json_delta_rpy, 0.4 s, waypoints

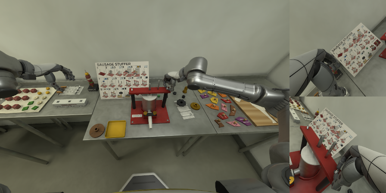R 614 -179 206, 0 9 -100, 87 50 5, 6, tips 17 35 122, 19 66 124, 7 48 72, -11 44 65. L 558 379 314, 17 -5 -98, -95 26 -17, 60, tips 12 -13 134, 25 -89 135, 7 -89 136, -11 -90 132. Base. Head -3 46. Camera 135 -3 636, 69 -4 -72, -5 -100 0

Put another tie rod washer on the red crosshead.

{"right": {"grip": 0.11, "thumb": {"thumb_x": -0.7, "thumb_y": -4.4, "thumb_z": 0.0}, "index": {"index_x": -0.8, "index_y": 3.9, "index_z": 0.0}, "middle": {"middle_x": 0.0, "middle_y": -1.0, "middle_z": 6.6}, "ring": {"ring_x": 0.0, "ring_y": -1.0, "ring_z": 5.0}}, "left": {"thumb": {"thumb_x": -0.1, "thumb_y": 0.7, "thumb_z": 0.0}, "middle": {"middle_x": 0.0, "middle_y": -0.8, "middle_z": -0.2}, "ring": {"ring_x": 0.0, "ring_y": -0.2, "ring_z": 0.0}}, "base": {"forward": -0.1, "left": 0.0, "turn_left": 0.0}}
